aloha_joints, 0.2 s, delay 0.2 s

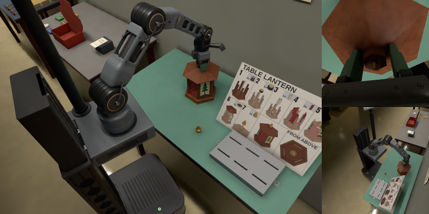R joints -11 42 87 0 51 -151, 572 100 984, 1 0 -100, -30 -95 0, 50. Torso joints 585. Base. Camera -14 -669 1754, 26 62 -74, 86 -49 -11
[-0.196, 0.736, 1.518, -0.007, 0.883, -2.634, 0.54, 0.585, 0.000, 0.000, 0.000]

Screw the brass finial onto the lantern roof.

[-0.196, 0.703, 1.512, -0.006, 0.922, -2.634, 0.54, 0.585, 0.000, 0.000, 0.000]
